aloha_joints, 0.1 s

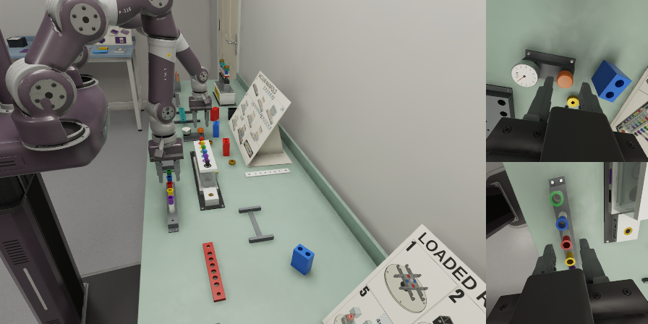R joints -22 38 25 125 -1 -8 -62, 298 -92 905, 1 0 -100, 100 -10 1, 39. L joints 19 46 49 49 0 36 65, 494 336 871, 0 0 -100, 100 -10 0, 42. Torso joints 810. Base. Camera 241 -871 1436, 30 79 -53, 94 -34 4
[0.328, 0.805, 0.855, 0.855, 0.007, 0.626, 1.138, 0.45, -0.384, 0.655, 0.439, 2.178, -0.010, -0.138, -1.078, 0.42, 0.810, 0.000, 0.000, 0.000]

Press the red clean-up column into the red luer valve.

[0.327, 0.807, 0.854, 0.854, 0.007, 0.627, 1.134, 0.45, -0.384, 0.660, 0.440, 2.173, -0.011, -0.141, -1.077, 0.42, 0.810, 0.000, 0.000, 0.000]
